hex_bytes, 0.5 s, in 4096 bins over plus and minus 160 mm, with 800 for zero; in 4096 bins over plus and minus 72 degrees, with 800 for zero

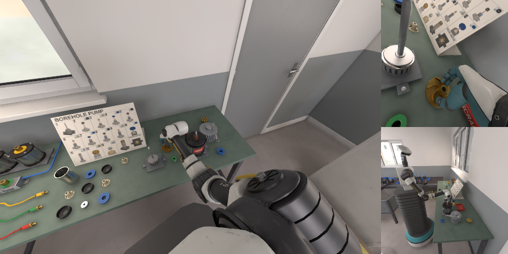R -153 686 509, 0 100 0, -87 0 48, 38, tips 15 20 124, 24 74 125, 6 73 125, -10 41 66, -22 39 59. Base. Head -35 45. Camera 716, 0 71 70, 100 0 0

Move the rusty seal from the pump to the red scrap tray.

6B46EF3F673783B82C8B47FE7D880080082580D8008277FF800800800800800800800800800800800
